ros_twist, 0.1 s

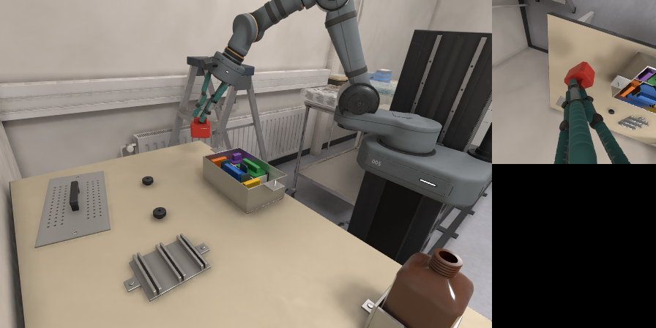R 437 -494 154, 38 -27 -89, -74 49 -46, 18. Base. Camera 876 233 409, -60 -66 -45, -76 64 7

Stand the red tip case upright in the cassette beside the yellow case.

twist: {linear: {x: -0.018, y: 0.257, z: 0.052}, angular: {x: 0.01, y: 0.01, z: 1.61}}
gripper: {position: 0.014}
cmd_vel: {linear: {x: 0.000, y: 0.000}, angular: {z: 0.00}}
